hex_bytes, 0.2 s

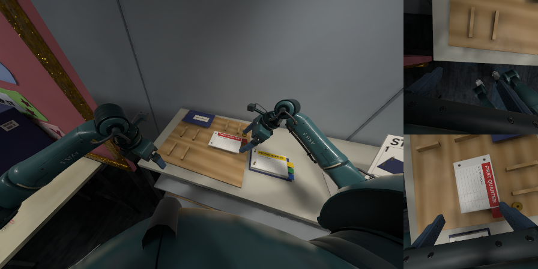R 187 434 404, -45 88 15, 33 1 94, 110. L -186 398 280, 9 98 18, 88 0 -47, 110. Base. Camera 520, 0 70 71, 100 0 0

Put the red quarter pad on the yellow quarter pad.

9D288F8E27E57FA828000800800800800800800000800800800
